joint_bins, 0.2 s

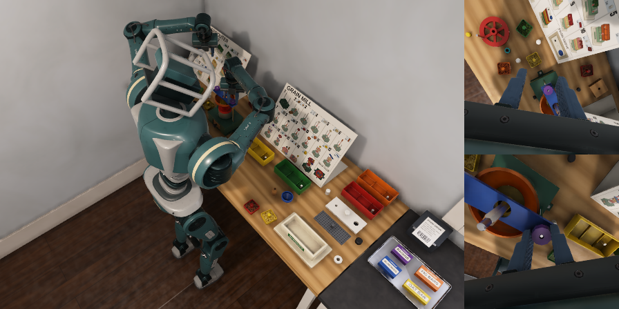R joints 90 -16 -91 62 -90 89 33, 427 162 209, 0 0 -100, 70 -71 0, 26. L joints 121 67 -101 113 -90 104 94, 427 356 363, 19 24 -95, 78 -62 0, 43. Torso joints 490. Base. Camera -333 -783 1371, 38 47 -79, 78 -63 0

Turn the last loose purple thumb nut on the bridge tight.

128 128 128 128 129 128 210 0 128 128 128 128 128 128 128 100 128 128 128 128
